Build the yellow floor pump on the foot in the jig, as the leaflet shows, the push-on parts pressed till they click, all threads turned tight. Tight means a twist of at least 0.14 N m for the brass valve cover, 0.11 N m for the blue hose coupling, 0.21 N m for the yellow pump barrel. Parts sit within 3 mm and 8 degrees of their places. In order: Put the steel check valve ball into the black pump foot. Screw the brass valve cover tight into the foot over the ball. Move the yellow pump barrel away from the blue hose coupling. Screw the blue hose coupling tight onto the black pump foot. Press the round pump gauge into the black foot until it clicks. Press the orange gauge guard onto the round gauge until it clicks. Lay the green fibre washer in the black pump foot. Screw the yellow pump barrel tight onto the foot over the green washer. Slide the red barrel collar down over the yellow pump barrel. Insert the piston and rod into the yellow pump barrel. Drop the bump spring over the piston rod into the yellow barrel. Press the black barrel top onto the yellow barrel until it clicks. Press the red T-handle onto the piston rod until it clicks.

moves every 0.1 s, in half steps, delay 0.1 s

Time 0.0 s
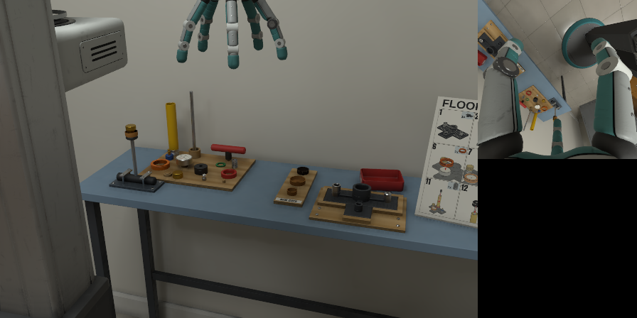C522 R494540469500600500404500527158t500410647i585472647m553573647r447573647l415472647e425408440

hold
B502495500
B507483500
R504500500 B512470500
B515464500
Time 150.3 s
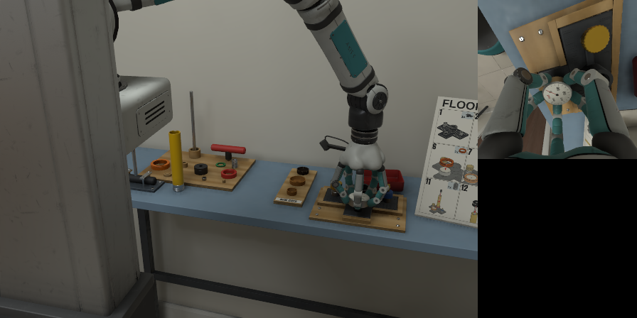C522 R568638515500600500600500500043t500471646i528492646m517524646r483524645l472491646e509499482

R497526496500500500500t500523488i470509482m482474483r518475483l531509482
R497528496
R496528498
hold
hold
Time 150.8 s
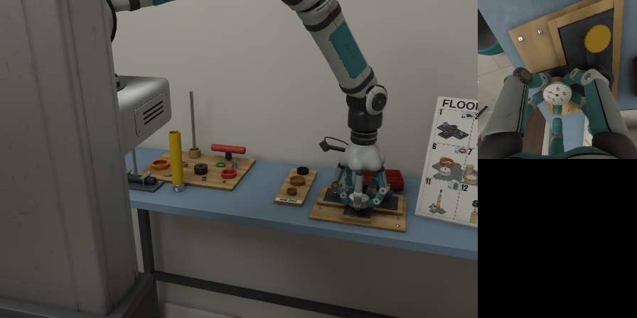C522 R568639515500600500600500500042t500471646i528492646m517523645r483524645l472491646e509500482

R496514498t500512495i484505493m490486493r510487493l517505493
R496498498499502502500t500501500i499500500m500499500r500499500l501500500
R496486498t500499500i500499500m500500499r499500500l499500500
R496474500500500500500m500500499
R485456512t500500499i500500499m500500499r500500499l500500499
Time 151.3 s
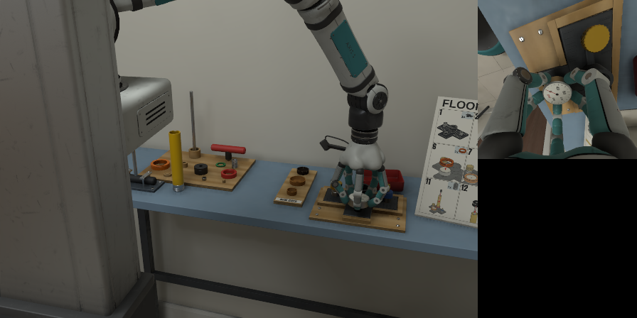C522 R568638515499600499600501499047t500469647i530491646m518525646r482525646l470491647e509499482

R466448527t500499499
R440456550t500495500i505499500m503504501r498504500l496498500
R421468570t500491501i509497501m505507501r495507501l492497501
R408480583i508497501m505507501l492497501
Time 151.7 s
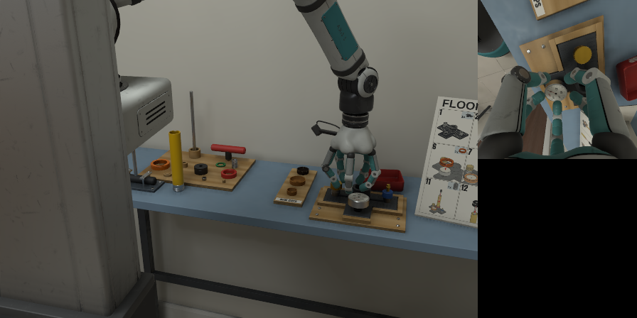C522 R561629521500600500600500500049t500467646i530491646m519526645r481526645l469490646e504490484

R404490585r497504501
R401496586t500498500
R402498584r499502500
R399500583r499501500
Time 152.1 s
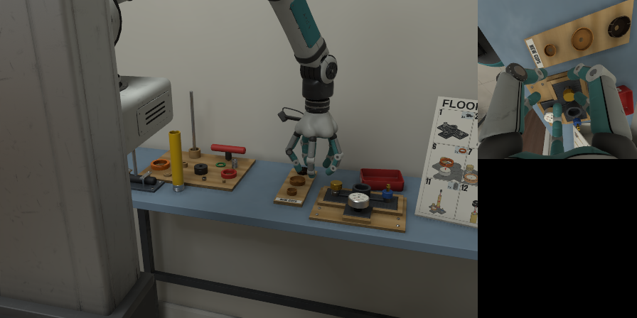C522 R541626540500600499600500500064t500460647i538488647m523532646r477532647l462488647e494486495

R398502580
R395502576
R393500571
R389500566
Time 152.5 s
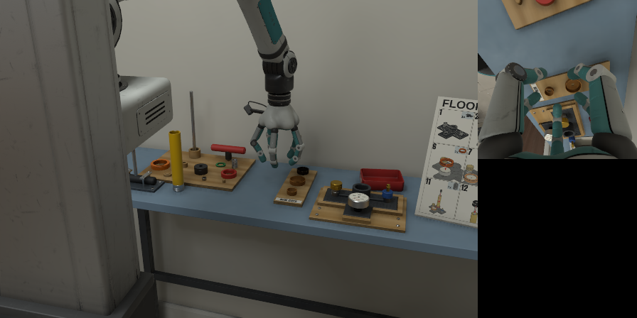C522 R520627558500600499600500500065t500459647i538488647m524532646r476533646l462488647e482486505

R385502562
R383502556
R381502551
R379502546
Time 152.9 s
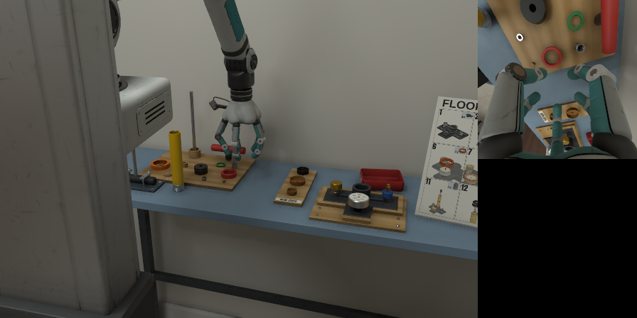C522 R495628572500600499600500500065t500459647i538488647m524532646r476533646l462488647e468486513

R380502541
R379502538
R377502538
R378506536
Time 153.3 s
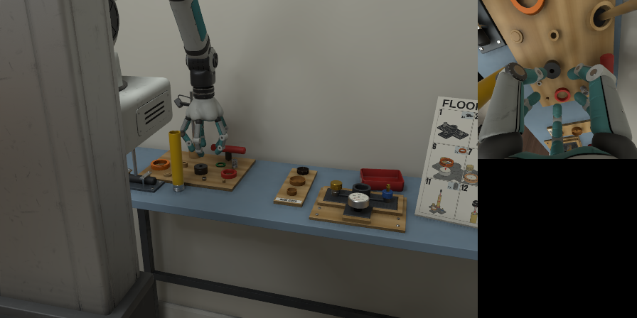C522 R469628582500600499600500500065t500459647i538488647m524532646r476533646l462488647e454488519

R381510533
R395516529
R415520526
R445522514
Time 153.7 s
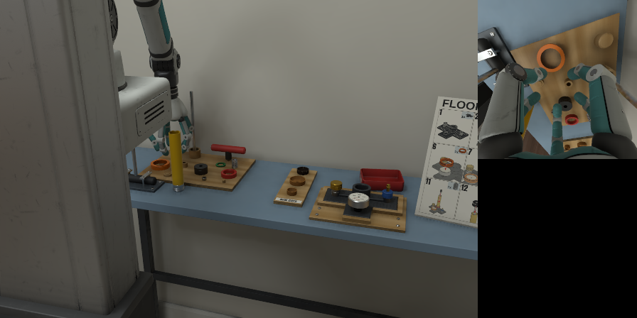C522 R443631591500600499600500500065t500459647i538488647m524532646r476533646l462488647e440492522

R472520506
R493510501502500501500
hold
R501498498
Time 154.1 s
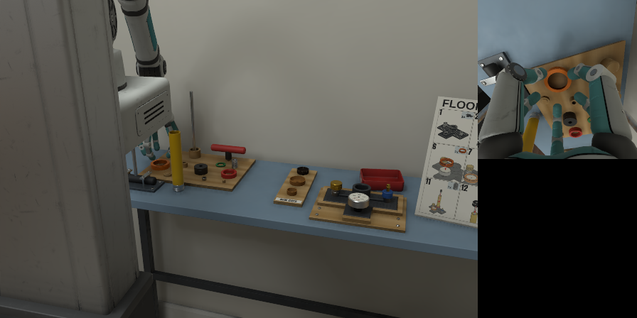C522 R435635593500600499600500500065t500459647i538488647m524532646r476533646l462488647e435497524

hold
hold
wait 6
R504498497
R505498496
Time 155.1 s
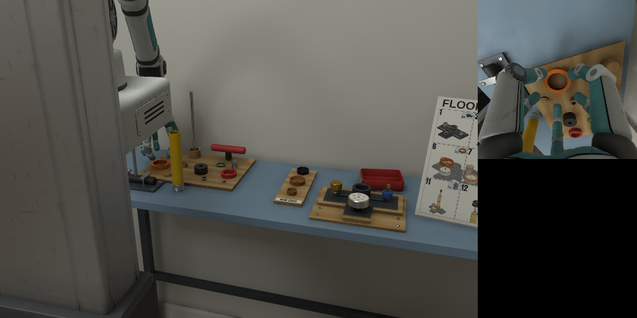C522 R435635593500600500600500500065t500459647i538488647m524532646r476533646l462488647e435497524

hold
hold
hold
R503506499
R503514499
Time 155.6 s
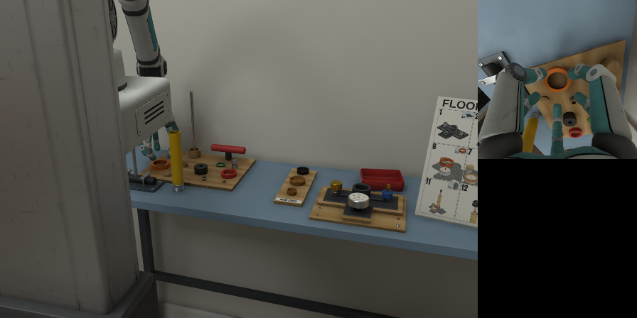C522 R436636593500600500600500500065t500459647i538488647m524532646r476533646l462488647e435497524

R502528496
R501536498
R502532496
R501520498
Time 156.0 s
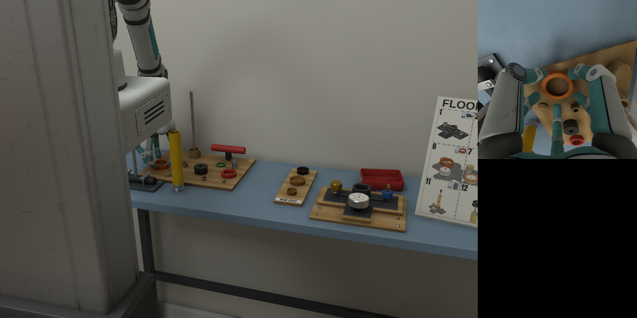C522 R436642593500600500600500500065t500459647i538488647m524532646r476533646l462488647e436502525

R502508496
hold
hold
R501498498t500503500i497501500m498498500r502497500l504501500
Rt500505500i495501500m497496500r503496500l505502500
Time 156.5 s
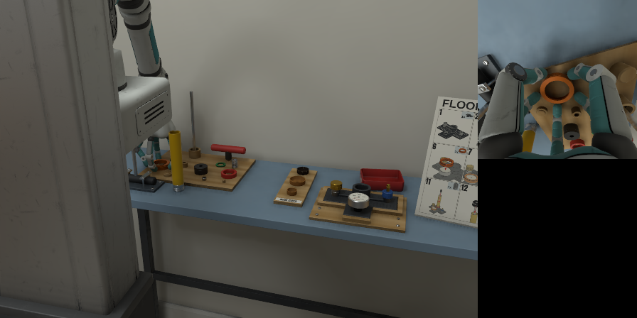C522 R436644593500600500600500500065t500459647i538488647m524532646r476533646l462488647e436504526

R501498498500502500500t500505500l505502500
Rt500505500i495501500m497496500r503496500l505502500
R501498498500502500500t500505500i495501500m497496500r503496500l506502500
R501496498500502500500t500501500i499500500m500499500r501499500l502500500
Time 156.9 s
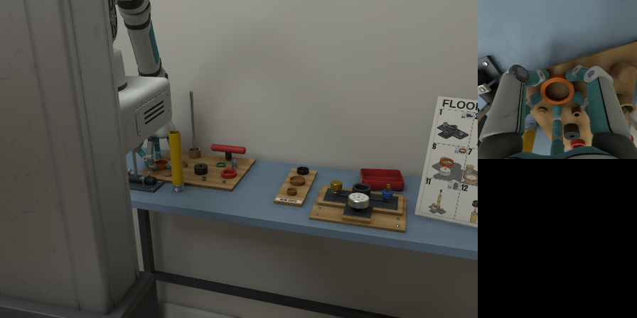C522 R436644593500600500600500499056t500464647i534489647m521529647r479529647l466489647e436505526

R502486496t500507497i489503496m494491496r506491496l511503495
R506472497t500514494i480506491m488483491r512483491l521506490
R524452492t500519492i474508487m484478488r515479488l526508487
R547438484t500518492i474508487
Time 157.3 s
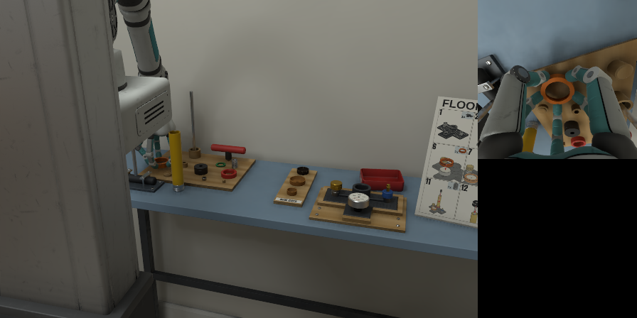C522 R436642593500600500600500498052t500466646i533490647m520528646r480527646l468490646e436502525

R579440473m485480489
R603452466
R619468462500502500500
R621478462
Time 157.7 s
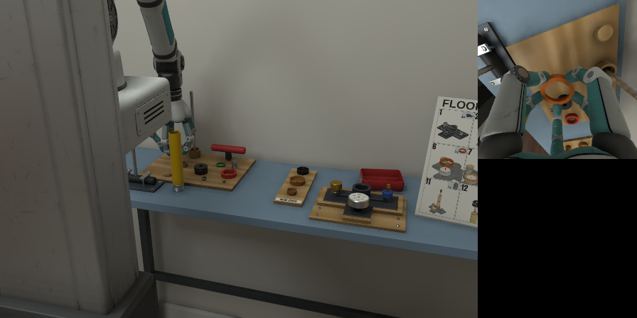C522 R452630588500600500600500498051t500466646i533490646m520527646r480527646l468490646e444490521

R624488461
R624492461
R623496454
R621494450
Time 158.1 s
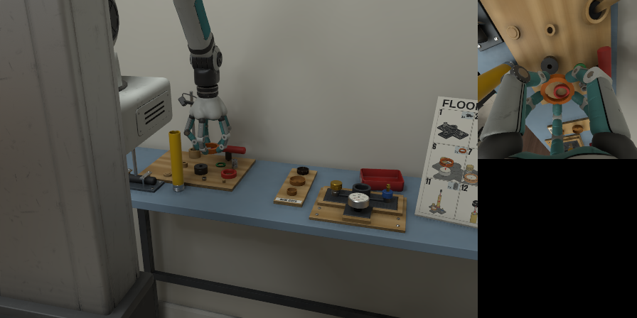C522 R478627580500600500600500497051t500466646i533490646m520527646r480527646l468490646e459486516

R618494446
R615494443
R614496437i474506488
R611496434
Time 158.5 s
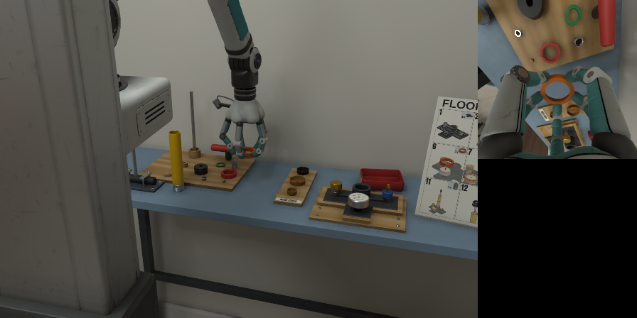C522 R503626568500600500600500497051t500466646i533490646m520527646r480527646l468490646e473485510

R609494428
R605494424
R600494419
R598496416498502499500m486479488r515481489
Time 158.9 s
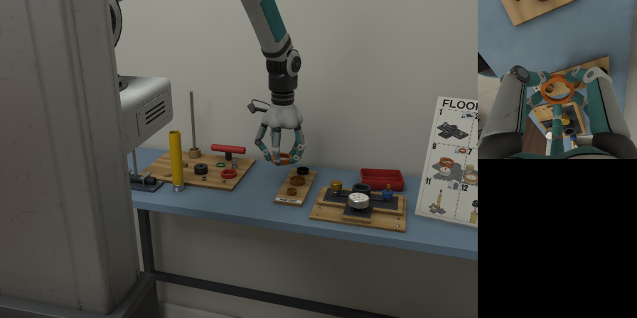C522 R527626553500600500600500497051t500466646i533490646m520527646r480527646l468490646e486485501

R596496415
R594498414
R593500411501500498500
R591504412
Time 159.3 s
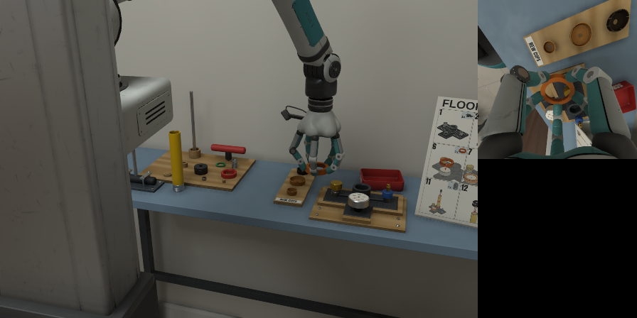C522 R548625534500600500600500496051t500466646i533490646m520527646r481527646l468490646e497486491

R580510424
R564518438
R541520460
R520518479
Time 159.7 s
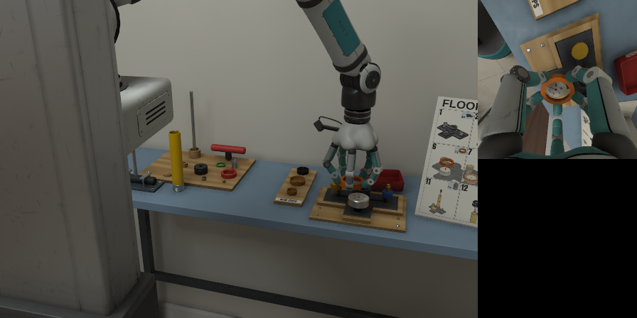C522 R565628518500600500600500496051t500466646i533490646m520527646r481527646l468490646e506490482

R505510491
hold
hold
hold
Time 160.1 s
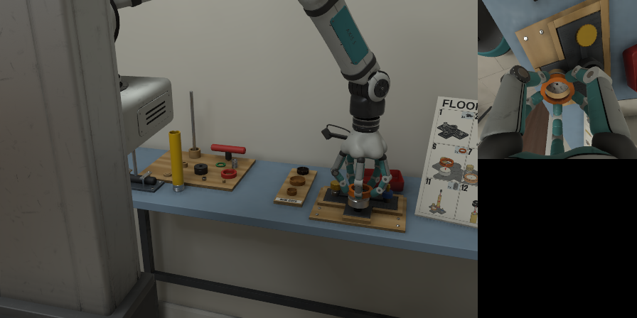C522 R568631515500600500600500496051t500466646i533490646m520527646r481527646l468490646e508493480

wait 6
Rr513480489l525507488
R496498500
hold
hold
R498496499
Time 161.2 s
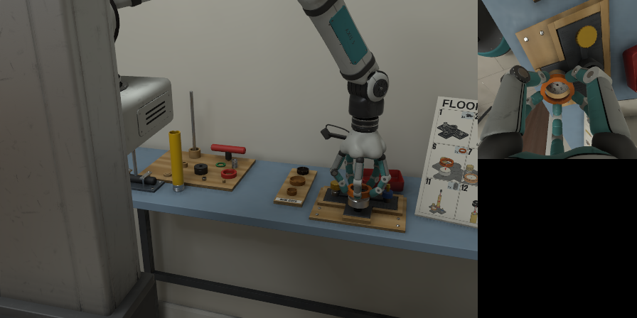C522 R568631515500600500600500496051t500466646i533490646m520527646r480527646l468490646e508493481

hold
R498498499
R498502499
R498506499
R496510498
R496510498
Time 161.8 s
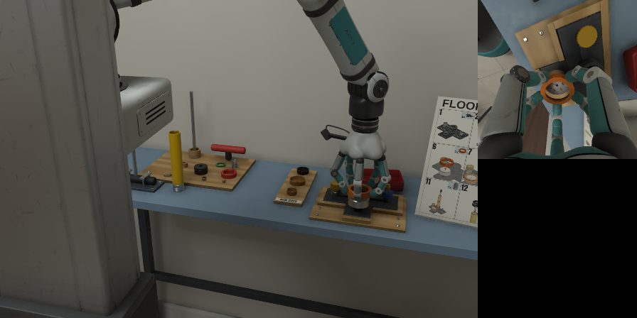C522 R568632515500600500600500496051t500466646i533490646m520527646r480527646l468490646e508494481

R498510499
R498510499
R498508499i474505488r514481490
R498508499
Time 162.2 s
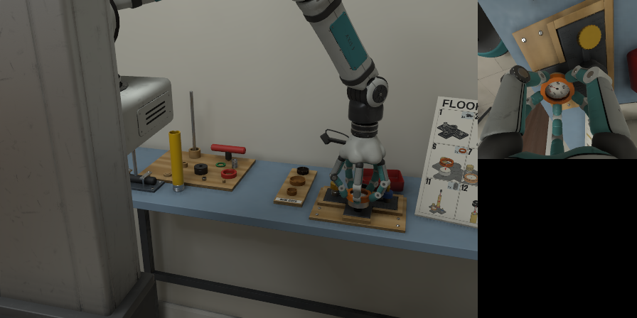C522 R568634515500600500600500496051t500466646i533490646m520527646r480527646l468490646e508496481

R498508499
R498508499
R496506498
R498498499
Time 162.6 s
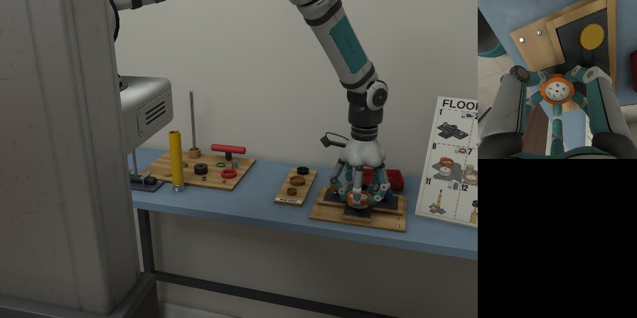C522 R568636515500600500600500496051t500466646i532489646m520527646r481527646l468490646e509497481

hold
hold
hold
hold
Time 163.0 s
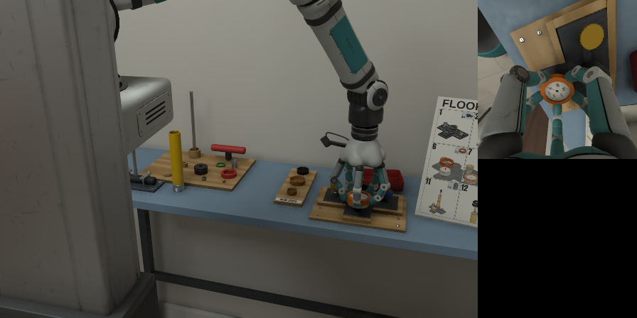C522 R568636515500600500600500496051t500466646i532489646m520527646r481527646l468490646e509497481

hold
R496504498t500520491i473506487m486479488r515480489l526507487
R496512498i472506486m485478488r515479488l527507487
R496516498
R496522498i471506486m485478487l527508486
R496524498i473509486m484478487r516478487l527509486
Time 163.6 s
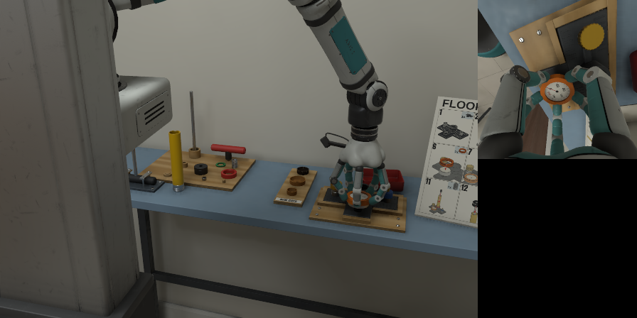C522 R568636515501600500600499496051t500466646i532489646m520527646r481526646l468490646e509498481

R496526498
hold
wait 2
R496512500499502502500t500510497i486505495m492488495r508489495l515505495
R496498500t500501500i499500500m500499500r500499500l501500500
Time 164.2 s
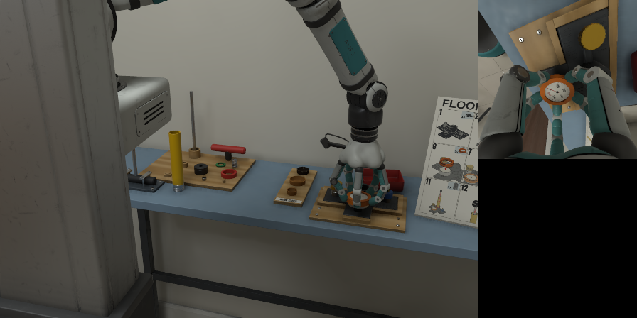C522 R568637515501600500600499497051t500466646i532490645m519527645r481526645l468490646e509498481

R498486499t500499500i500499500m500499500r500499500l500499500
R498472499m500500499r500499500l500499500
R498460499501500498500t500499499i500500499m500500499r500500499l500500499
R496460498l500500499
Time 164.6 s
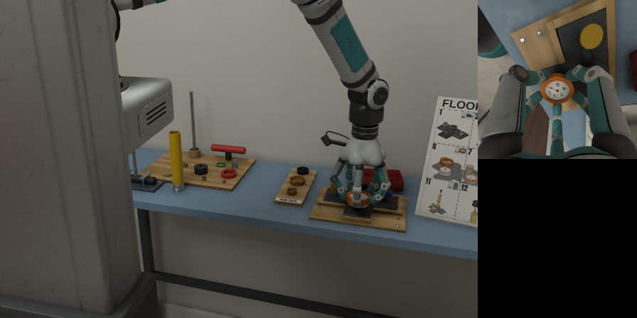C522 R568635515499600500600501496055t500464646i534489646m521528646r479528646l466489647e508496481

R496476498t500497500i503499500m502503501r498504500l496499500
Rt500497501i504499501m502504501r497504501
Rt500497501m502503501l496499501
Ri502499501
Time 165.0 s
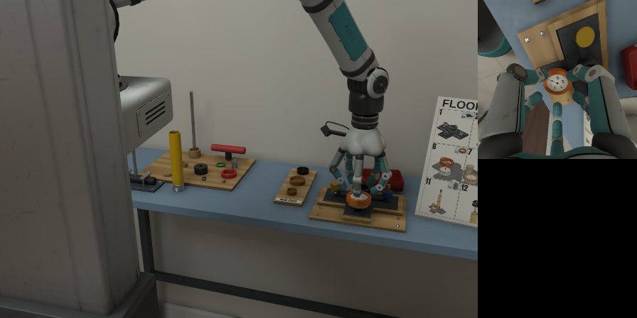C522 R568629515500600500600500496059t500462646i536489646m522530646r478530646l464488646e507492480

Ri502499501m501501500r499501500
Rt500492502i512496503m505507502r495507502l489496502
Rt500476505i535489503m514520505r486520505l465488503
Rt500461502i559481491m522530503r478530503l440480492
Rt500463498i555482485m523532498r477532498l444482485
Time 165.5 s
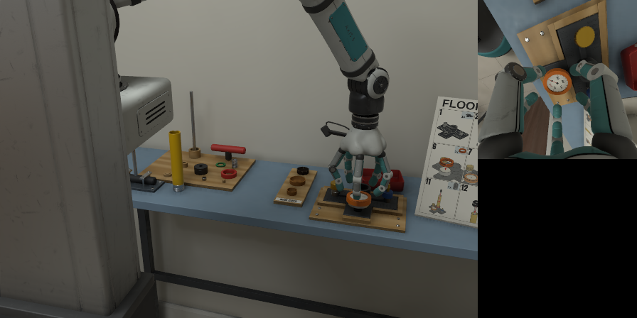C522 R568629515500600500600500496082t500450650i551484650m528539649r471539649l450484650e507492480

Rt500474495i536488484m517523495r483523495
Ri517494489
Ri510497492m504505498l490497492
Ri507498494l492497493
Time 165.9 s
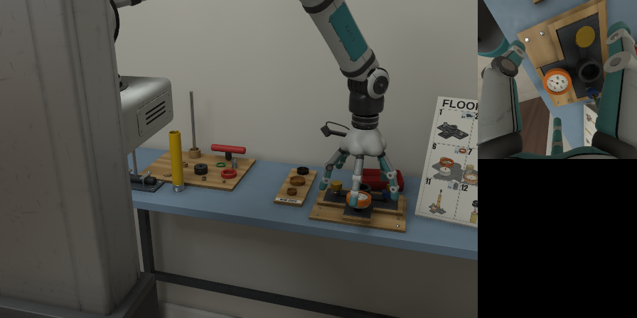C522 R568629515500600500600500496158t500412647i605466635m551571647r448571647l395466636e507492480

Rt500499500
R498496499t500505500m499498500r501498500
R493488501t500510500m496495500r504495500l499500499
R482478504500494500500t500512500m495493500r505493500
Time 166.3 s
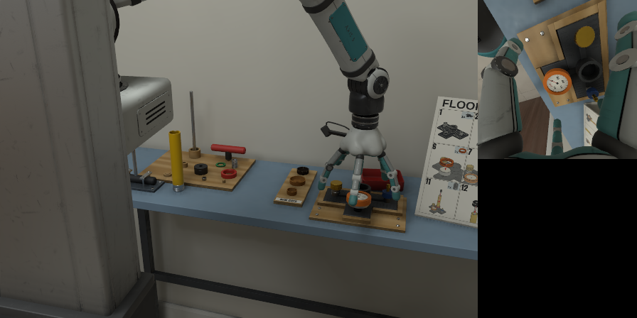C522 R568629515500600500600500496158t500411647i612464630m552572647r447572646l388463630e507492480

R459472515497474501500t500510500m494492500r506492500
R433472524496450500500t500507500m494492500r506492500
R414480532493424501500t500505500m494492500r506492500
R406488534492406503500t500504500m494492500r506491500
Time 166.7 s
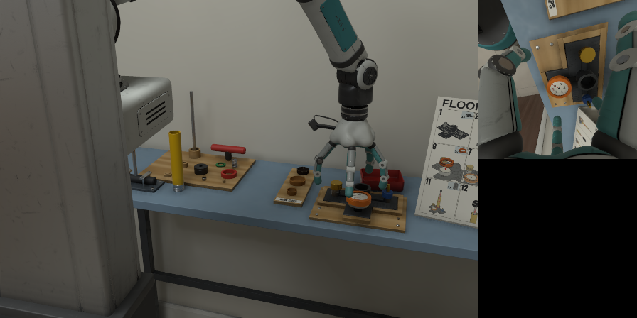C522 R560624518500600498599500515136t500426647i612464629m545562647r455562647l389464631e503485483

R406494533492398507500t500505500m493491500r507491500
R414496532492398507500t500506500m493491500r507491500
R420498528491398509500t500507500m493491500r507491500
R423498527490398511500t500507500m493491500r507491500
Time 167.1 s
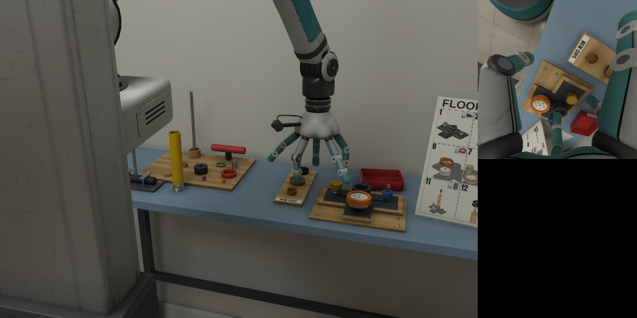C522 R540623526500600492563506577115t500432647i612464629m537552647r463551647l389464631e494479490

R425500527491398513500t500508500m493491500r507491500
R428500526493398514500t500508500m493490500r507491500
R426498525492398516500t500508500m493490497r507490497
R426498525491398518500t500508500m493490493r507490493
